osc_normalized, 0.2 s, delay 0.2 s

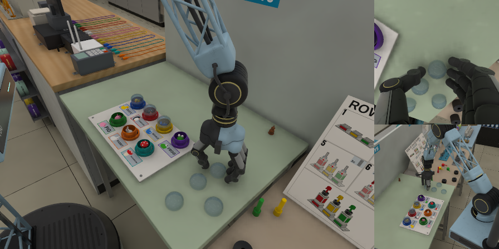R 660 -238 28, 2 -2 -100, 72 -69 3, 51, tips 0 -39 175, 30 35 178, 0 35 178, -30 36 178. Base. Camera 381 -567 548, 35 67 -65, 90 -44 2

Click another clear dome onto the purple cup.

[0.000, 0.000, 0.000, 0.000, 0.000, 0.000, 0.60, 0.000, -0.001, -0.005, 0.000, 0.018, 0.000, 0.000, 0.008, -0.005, 0.000, 0.018, 0.000, 0.000, 0.000, 0.000]
